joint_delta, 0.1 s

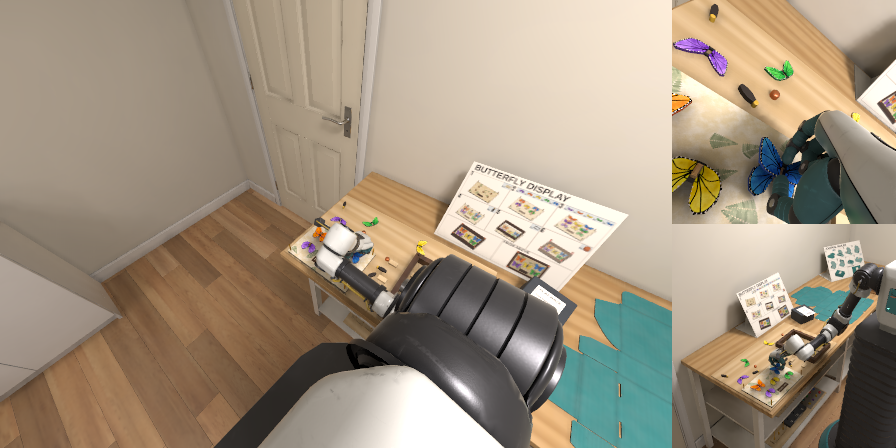R joints -7 21 99 -14 -92 90, 326 -445 39, 0 3 -100, 3 -100 -3, 6, tips 18 31 107, 19 60 108, 6 45 65, -10 42 58, -22 41 52. Torso joints 439. Base. Head -46 49. Camera 45 -61 739, 46 -47 -75, -72 -70 0

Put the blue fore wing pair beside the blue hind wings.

R500497493497508501496t500501498i501496498m500500500r500500500l501499500 B500500500
